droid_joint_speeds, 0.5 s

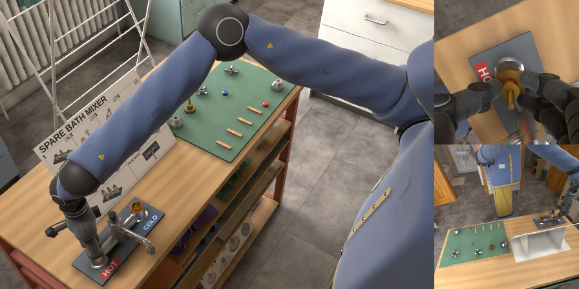R joints 117 -19 -130 73 -48 38 -142, 774 319 101, 0 0 -100, 85 -52 0, 18, tips 0 -16 177, 15 24 179, -15 25 178. Torso joints 688. Base. Camera 175 694 1192, 33 -58 -74, -88 -48 -1

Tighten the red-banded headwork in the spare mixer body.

[-0.21, 0.09, 0.33, -0.12, -0.47, -0.23, 1.48, 0.98, 0.000, 0.011, -0.004, 0.000, -0.008, -0.004, 0.000, -0.008, -0.004, 0.000, 0.000, 0.000, 0.000]
